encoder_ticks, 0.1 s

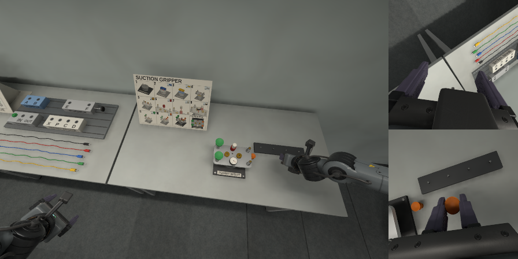R joints 69 90 -111 119 -27 -41 -52, 367 -493 132, 44 -24 -87, -48 -88 0, 26. L joints 121 91 -139 139 -70 -41 -104, 348 423 243, 41 24 -88, 73 49 47, 94. Torso joints 535. Base. Camera 224 -15 850, 47 -11 -87, -22 -98 0
2831,3077,782,3404,1743,1587,1455,26,3422,3078,469,3626,1251,1583,868,94,535,0,0,2048

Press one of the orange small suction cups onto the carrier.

2850,3022,823,3434,1660,1569,1479,25,3422,3079,470,3626,1251,1583,867,94,535,0,0,2048
